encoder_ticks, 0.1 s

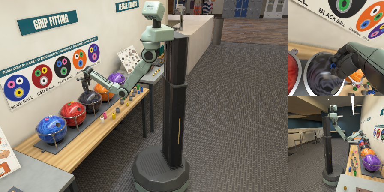R joints 32 30 94 -27 -96 36, 581 -403 241, -2 -2 -100, 22 -98 2, 23, tips 20 35 148, 31 76 150, 8 77 150, -13 51 68. Torso joints 660. Base. Camera 552 1426 1100, -24 -85 -48, -96 29 -4
2407,2387,3122,1737,959,2454,23,20,35,148,31,76,150,8,77,150,-13,51,68,660,0,0,2048

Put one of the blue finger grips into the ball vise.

2415,2397,3109,1742,965,2450,24,20,35,148,31,77,150,8,78,150,-13,50,73,660,0,0,2048
